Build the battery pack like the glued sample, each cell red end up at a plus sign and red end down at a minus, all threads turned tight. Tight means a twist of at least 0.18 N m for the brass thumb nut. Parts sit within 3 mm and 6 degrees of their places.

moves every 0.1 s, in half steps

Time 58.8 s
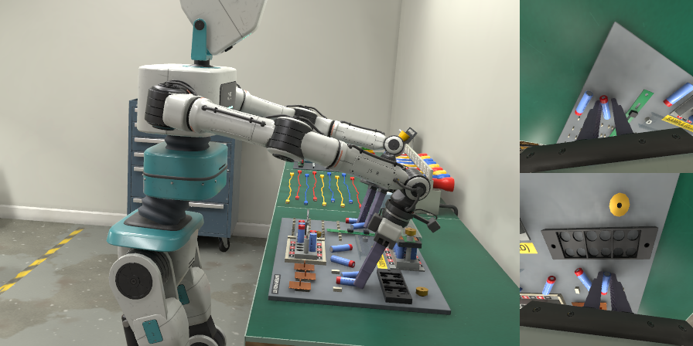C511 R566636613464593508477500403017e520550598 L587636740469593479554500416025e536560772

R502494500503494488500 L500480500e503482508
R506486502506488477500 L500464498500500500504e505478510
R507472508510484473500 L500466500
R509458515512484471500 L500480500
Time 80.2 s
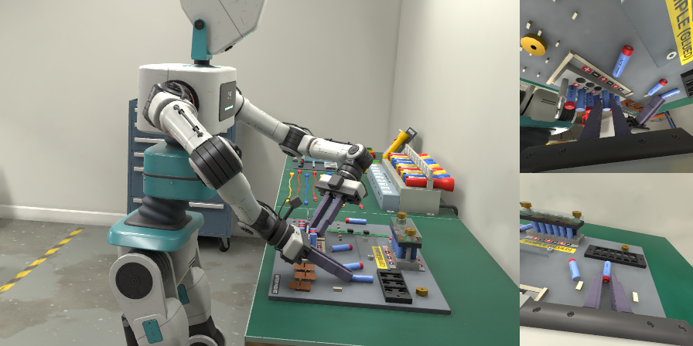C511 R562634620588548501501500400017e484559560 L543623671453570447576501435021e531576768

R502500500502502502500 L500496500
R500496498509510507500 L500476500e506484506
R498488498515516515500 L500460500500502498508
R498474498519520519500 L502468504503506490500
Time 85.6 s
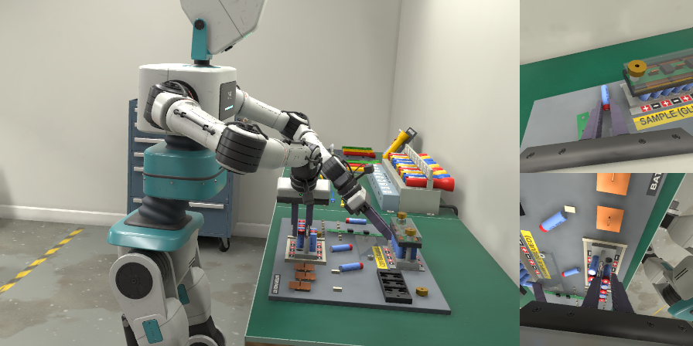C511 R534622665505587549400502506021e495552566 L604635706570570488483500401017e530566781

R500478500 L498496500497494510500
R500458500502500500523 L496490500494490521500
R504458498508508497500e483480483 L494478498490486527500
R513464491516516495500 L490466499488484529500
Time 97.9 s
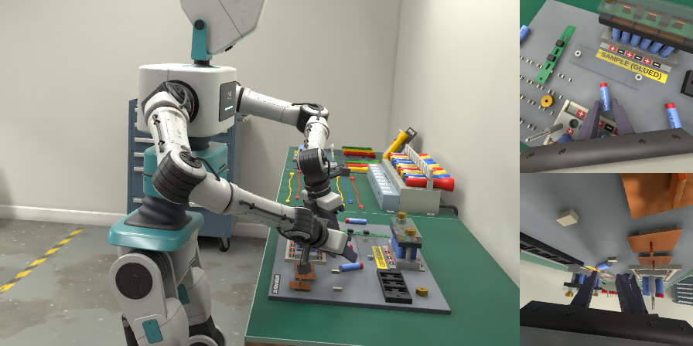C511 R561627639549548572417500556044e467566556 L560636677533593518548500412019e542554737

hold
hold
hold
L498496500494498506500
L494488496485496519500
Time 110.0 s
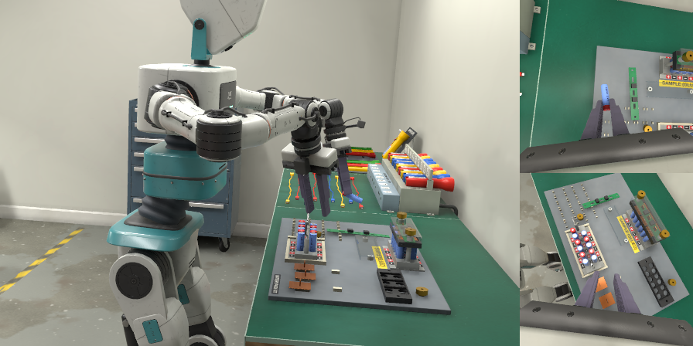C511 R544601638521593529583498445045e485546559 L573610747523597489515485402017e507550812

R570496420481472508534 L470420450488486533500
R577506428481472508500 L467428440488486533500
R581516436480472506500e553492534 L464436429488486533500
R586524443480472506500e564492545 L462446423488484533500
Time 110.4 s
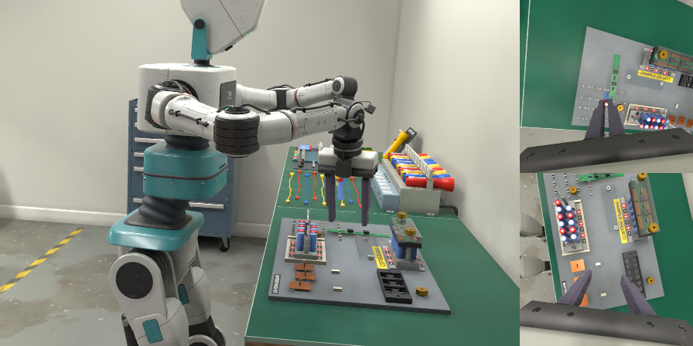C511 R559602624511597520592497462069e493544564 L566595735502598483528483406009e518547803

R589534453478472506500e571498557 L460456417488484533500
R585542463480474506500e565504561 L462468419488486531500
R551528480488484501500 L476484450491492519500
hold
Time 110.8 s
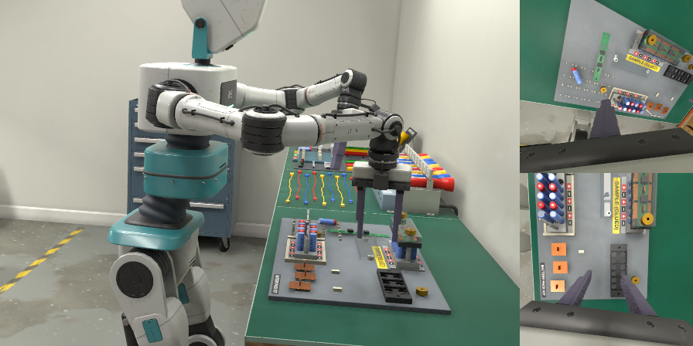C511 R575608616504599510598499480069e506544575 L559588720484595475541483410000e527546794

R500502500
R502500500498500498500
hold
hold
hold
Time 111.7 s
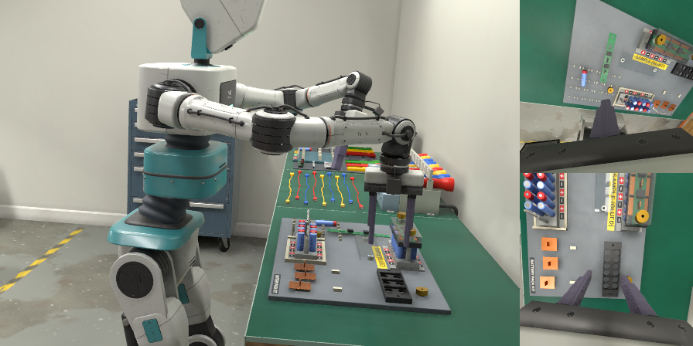C511 R582611615503600507599498484069e512545583 L560589727479595476537485408000e526547795

R527584492488486503500 L508586558508530521500e513516481
R514574495492490501500 L506596546508530521500e518514473
R506542498 L503600534510528519500e525520460
R502514498 L500600524509528517500
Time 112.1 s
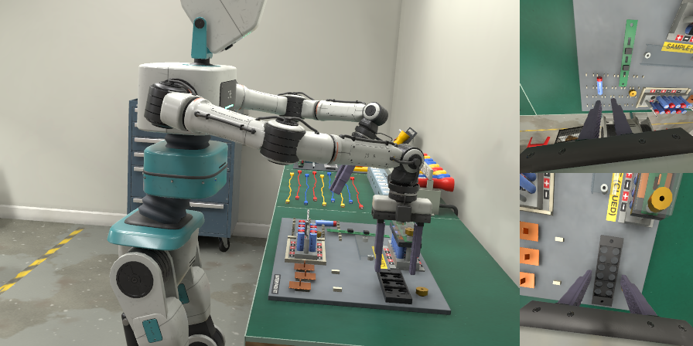C511 R587628614500600500600500494069e516551591 L562612739457590490515496401023e530552789

L499590514507522513500
L499574508505512508500
L500542504502506502500
hold
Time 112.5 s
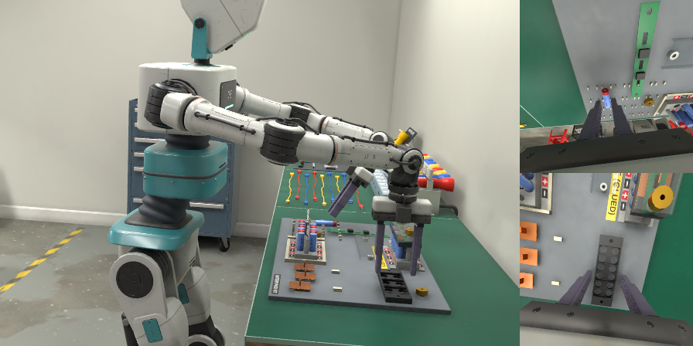C511 R587628614500600500600500494069e516551591 L562627742449586498504500400023e532558781

L502500498
hold
hold
hold
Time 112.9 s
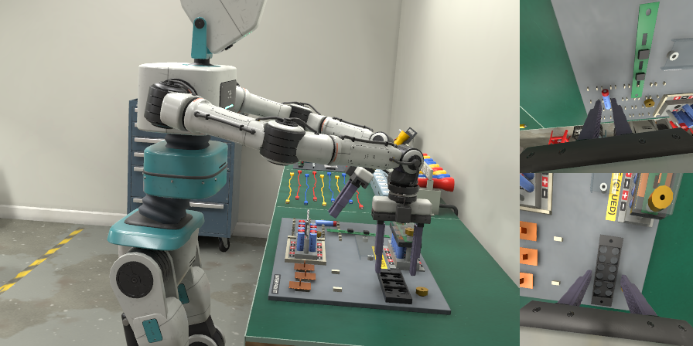C511 R587628614500600500600500494069e516551591 L562628742450587499503500400023e532558781

L500518498
L500536498
L500534498
L500522500
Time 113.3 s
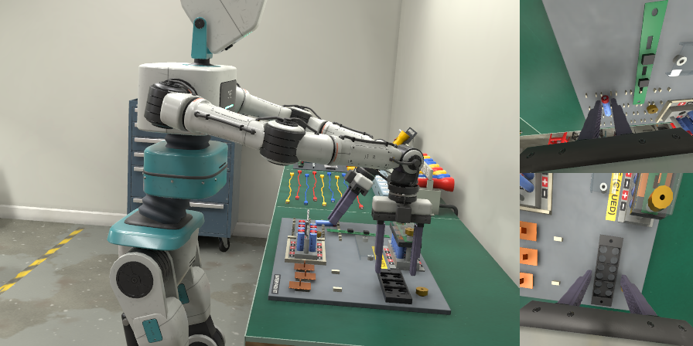C511 R587628614500600500600500494069e516551591 L562634741450586499503500400023e532561780

L500510500
hold
hold
L500500500500500500477
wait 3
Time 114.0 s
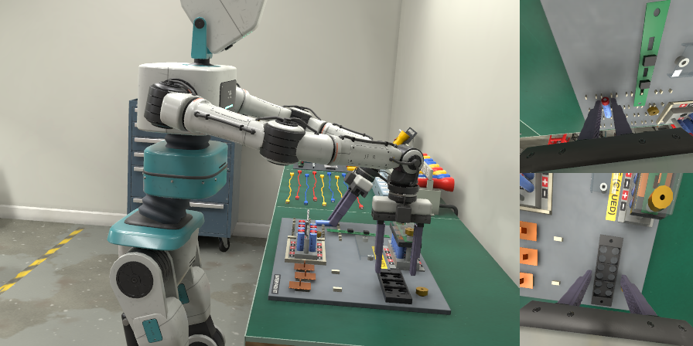C511 R587628614500600500600500494069e516551591 L562635741450587499503500400022e532561780

hold
hold
L500492500
L500478500
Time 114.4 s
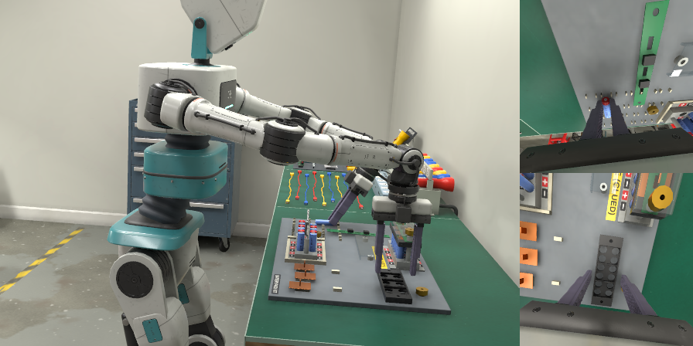C511 R587628614500600500600500494069e516551591 L562634741450587499503500400017e532561780

L500472500494506496500
L502480498483516493500
L502484498475522492500
L502480496473524490500
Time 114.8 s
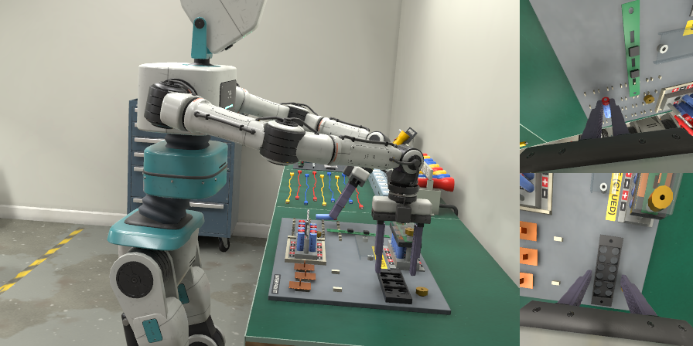C511 R587628614500600500600500494069e516551591 L562629741454589493490487401017e530559784

L502472494475526490500
L499466492475526490500
L499462488475526490500
L497460486475526490500
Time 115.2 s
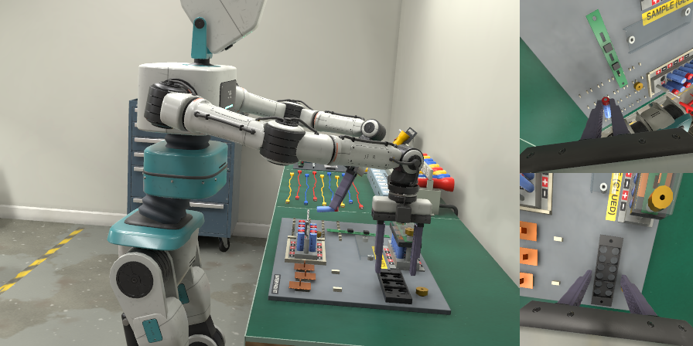C511 R587628614500600500600500494069e516551591 L562621739460590484468470410017e527557790

L497462482475524490500e490484521
L496464478475524490500
L494464476475526490500
L492466473473526490500
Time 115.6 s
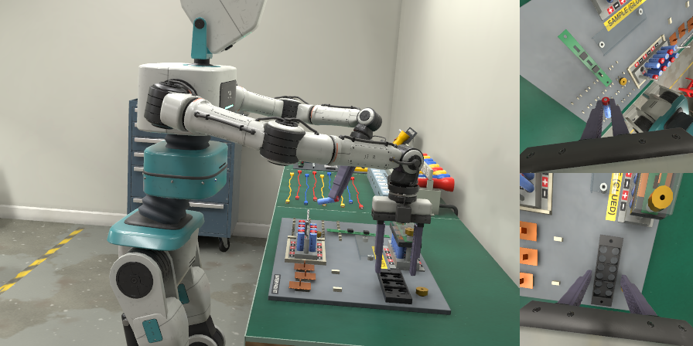C511 R587628614500600500600500494069e516551591 L561613734463589474449458425017e525555794

L490470471473524490500
L490472469475524490500
L489472467475526490500
L489476465475526490500
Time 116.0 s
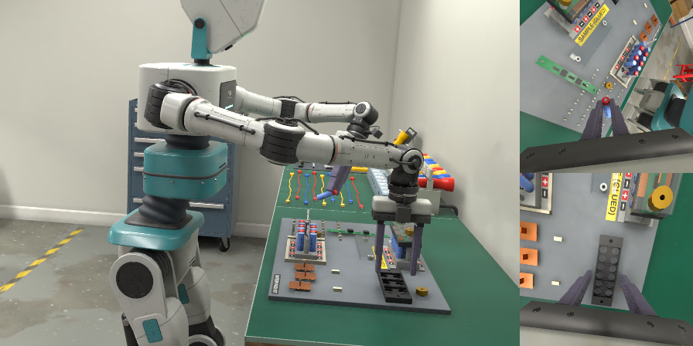C511 R587628614500600500600500494069e516551591 L559607727464587465434450443017e523555796

L489478463475524490500
L487480463475524490500
L487480461475526490500
L487482461473526490500
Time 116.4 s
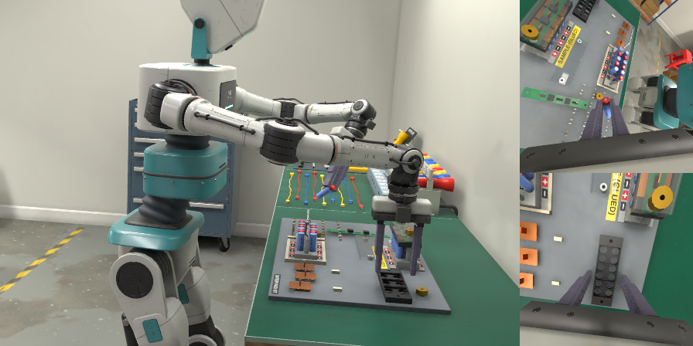C511 R587628614500600500600500494069e516551591 L556602718463581455420448471017e523557796

L485486461473526490500
L485488459475524490500
L487488459475524490500
L485490459475526490500
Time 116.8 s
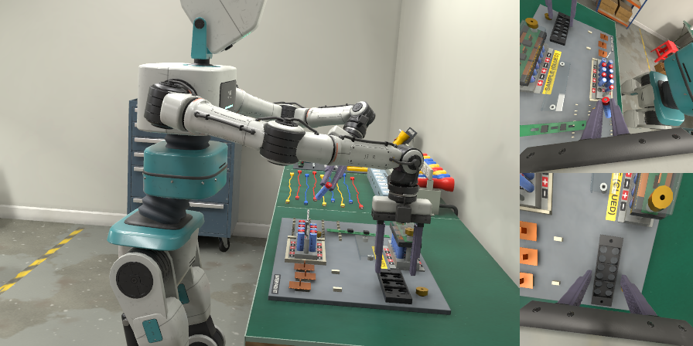C511 R587628614500600500600500494069e516551591 L553599709460575447413451498017e524560794

L485492459475526490500e503510490
L485494461475524488500
L485496461475524488500
L483500461475526490500
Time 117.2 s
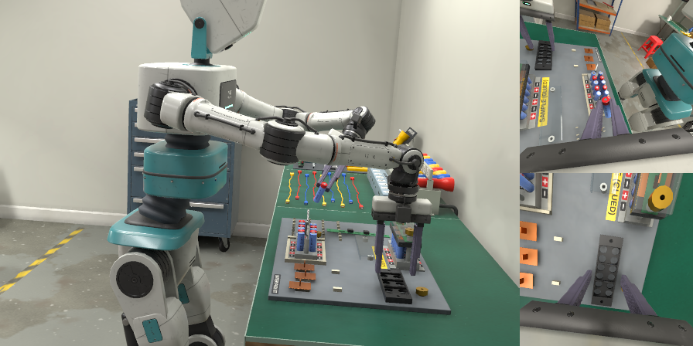C511 R587628614500600500600500494069e516551591 L549598700455568442411462524017e525563791

L485504461473526490500
L485508461475524490500
L485514465475524490500
L486522469475524490500
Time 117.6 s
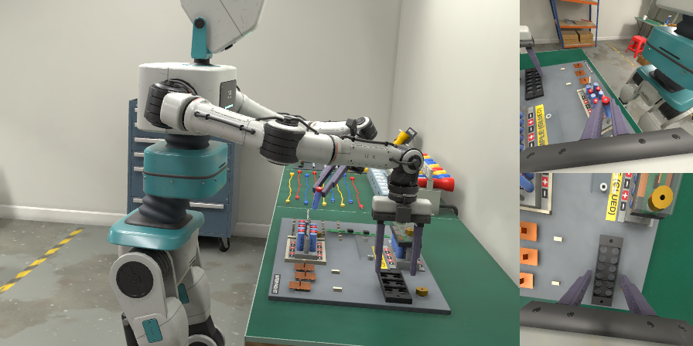C511 R587628614500600500600500494069e516551591 L546600693449560439415474545017e526569785

L490526479475524488500
L493524487475524488500
L494520494475526490500
L496512498475526490500
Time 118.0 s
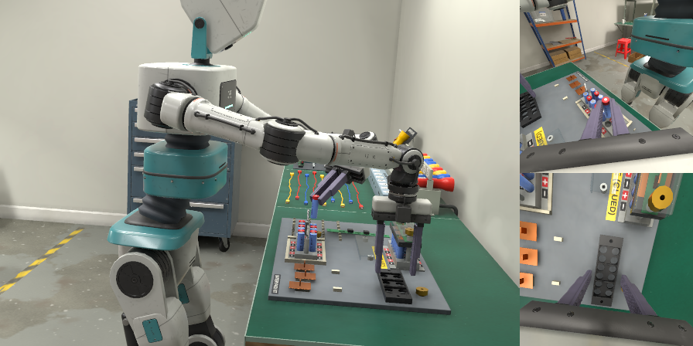C511 R587628614500600500600500494069e516551591 L544605689440552439426494567017e526575779

L498506500481520491500
hold
L500500500
L500500500500500498500
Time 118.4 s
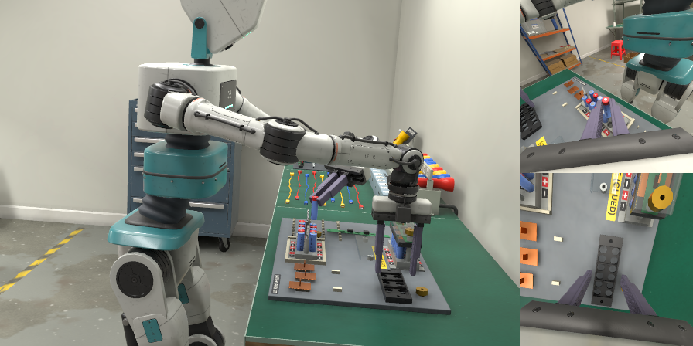C511 R587628614500600500600500494069e516551591 L544606689438550439430500571017e527576777

hold
hold
L500500500500510502500
R500502502 L500502500502520502500
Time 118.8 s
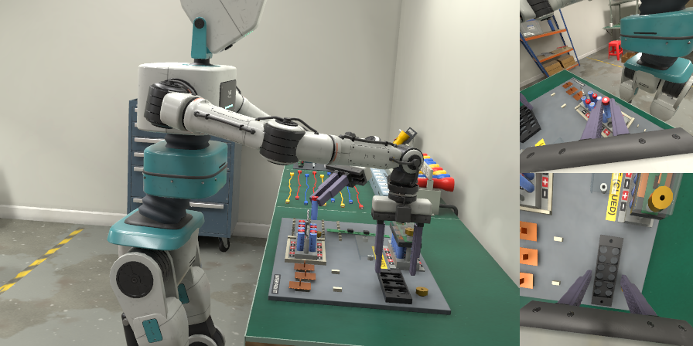C511 R587628614500600500600500494069e516551591 L544606689435550443434500575017e528576775

R500506500 L500502498504522502500
R500506500 L500506500502520502500
R500504500 L500528502502512500500
R498506502 L500550500
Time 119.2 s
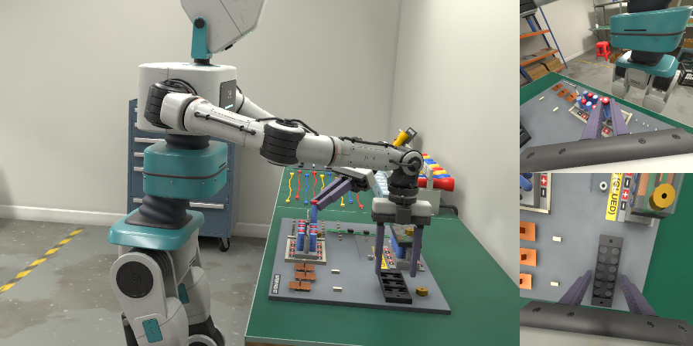C511 R587629614500600500600500494069e516552591 L544610689428550452443498582017e532574766

R498510502 L500554500500500500500e497512490
R500516500 L500546500e498508494
R500522500 L500536500
R498524502 L500532500
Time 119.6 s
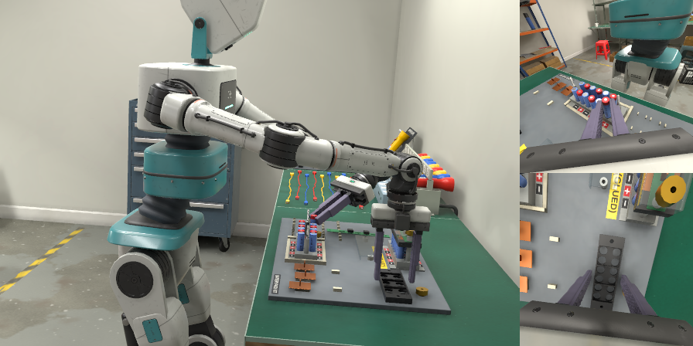C511 R587632614500600500600500494069e516553591 L544619689428550452443498582017e531577764

R498522502 L500526500
R500520500 L500520500
L500510500
hold
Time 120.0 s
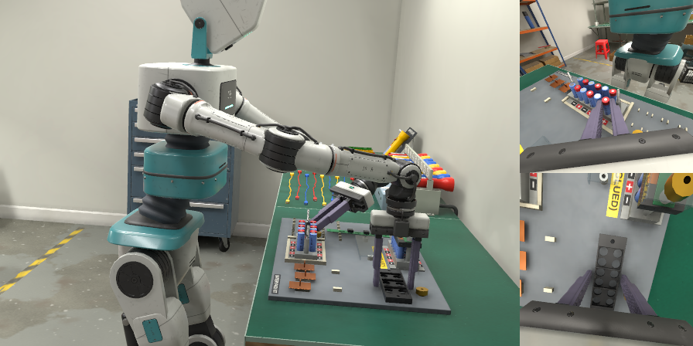C511 R587636614500600500600500494069e516555592 L544624689428550452443498582017e531578763

hold
R500500500500500500482 L500500500500500500510
L502500500500500500504
hold
L500500500
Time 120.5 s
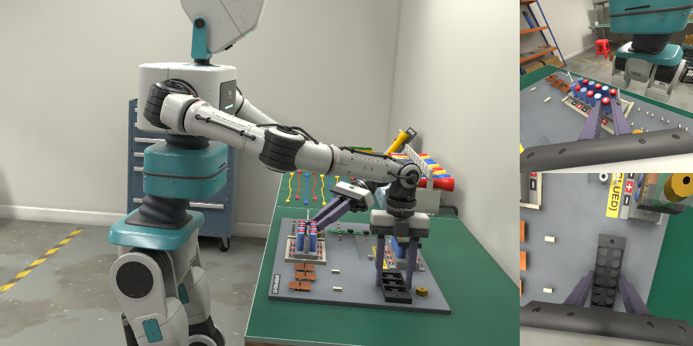C511 R587636614500600500600500494057e516555592 L544624689428550452443498582021e531578763

hold
hold
R500492498500500500492 L500488500
R500476498 L500466500
R498456504 L500458500502496498500
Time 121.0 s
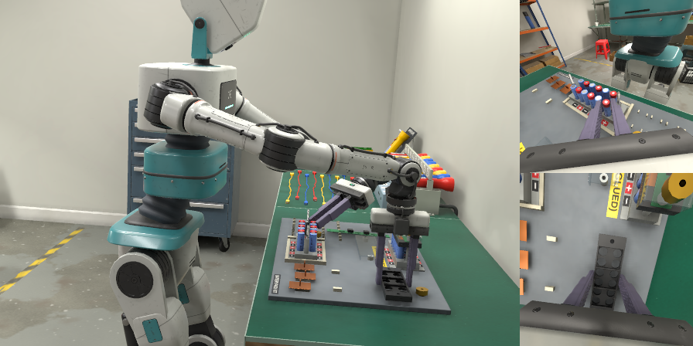C511 R587634614500600500600500494058e516554592 L544620689428550452443498582021e531577764

R491438511e499468484 L502472500508486495500
R478430526e498462480 L504476500512478493500
R463428547 L506466502513474493500
R449436564500500502500 L505454508515470491500
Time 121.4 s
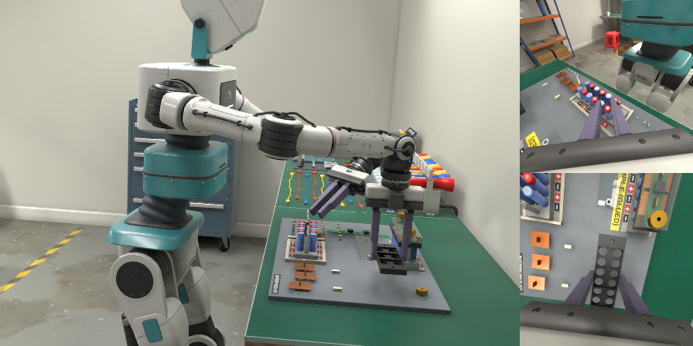C511 R582619620501600500600499494058e515547587 L545613689439558446431495573021e529575774

R441446573 L505444518515470491500
R438458579 L504442528513470491500e481462568
R436468581 L505446538513470491500
R434476583 L502454550515470491500
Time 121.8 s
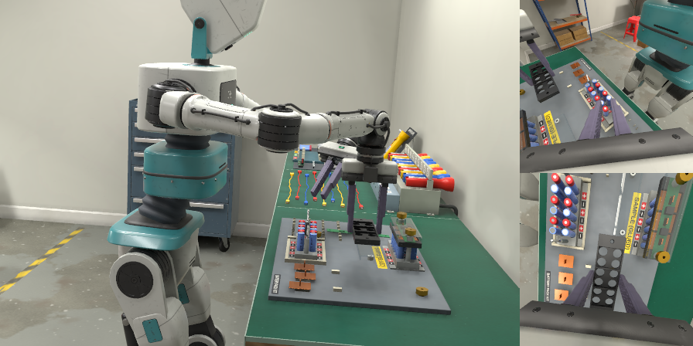C511 R569610637500600500600500494058e514544585 L546601695458569441416494553021e524568789

R434480583e511488517 L502462558515470493500
R434482583 L503474564515470493500
R434488585 L501484568515470491500
R434494583 L501500564515470491500
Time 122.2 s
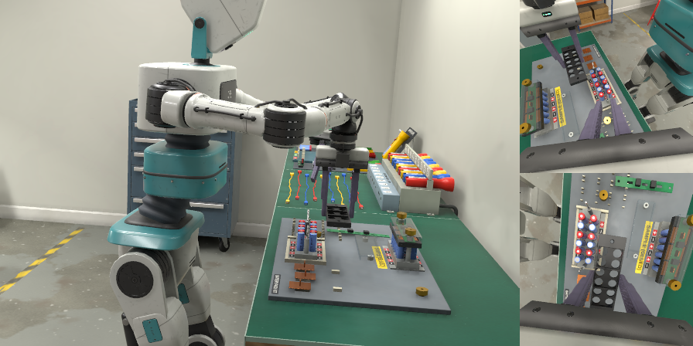C511 R554606656500600500600500494058e517542590 L547595709477578442405495531021e514559803

R432500583 L504516552515472491500
R440510577 L505524536515474493500
R453526562 L505522518513476493500
R469526538 L504514506510482495500
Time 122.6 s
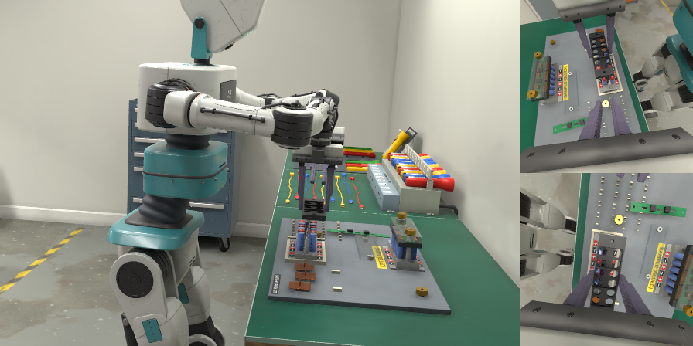C511 R541608672500600500600500494058e521544600 L548599717494586449400499510021e506555811

R487512515
R498502502
hold
hold
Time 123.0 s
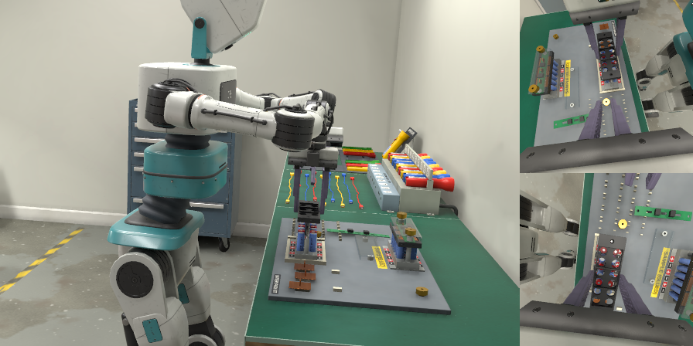C511 R539610674500600500600500494058e522546601 L548599718497587450400500506021e506555811

R500508500500502498500
R500514500
R500516502500500498500
R500518502
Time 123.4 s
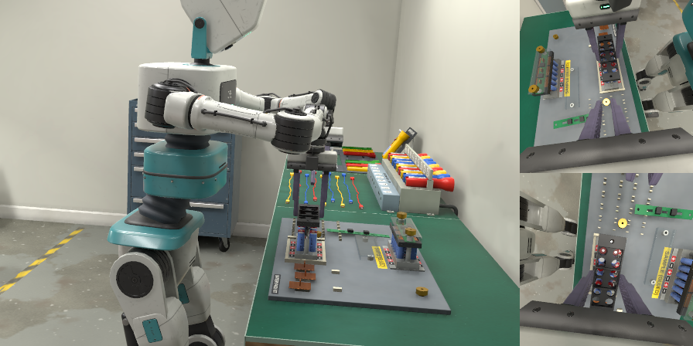C511 R539613675501600500600499493058e521547601 L548599718497587450400500506021e506555811

R500526500
R500532498e498510496
R500526500
R500518500
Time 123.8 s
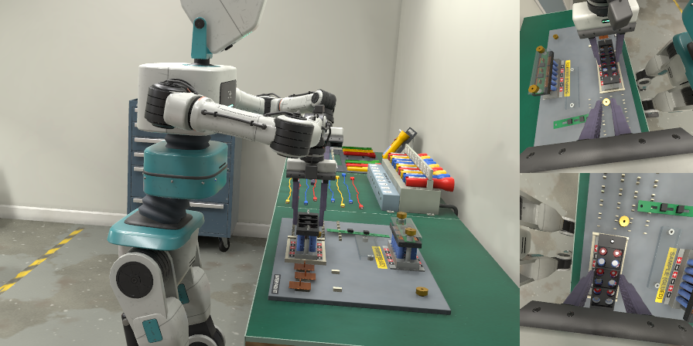C511 R539619675501600500600499493058e521549601 L548599718496587450400500507021e506555811

R500516500
R500514500500500500510
hold
R500502500
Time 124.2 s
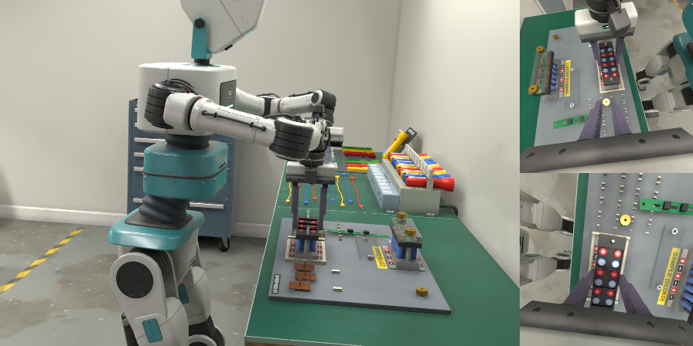C511 R539621675501600500600499493063e521551602 L548599718497587450400500507021e506555811

hold
R500498500
R500480500
R500462496500500500460
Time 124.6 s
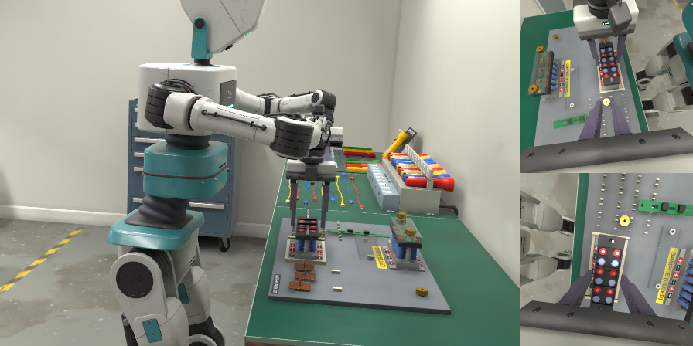C511 R539618675501600500600499493068e521550601 L548599718497587450400500507021e506555811

R498456478500500500460
R496458452500500500460
R494472424
R495486404500500502460
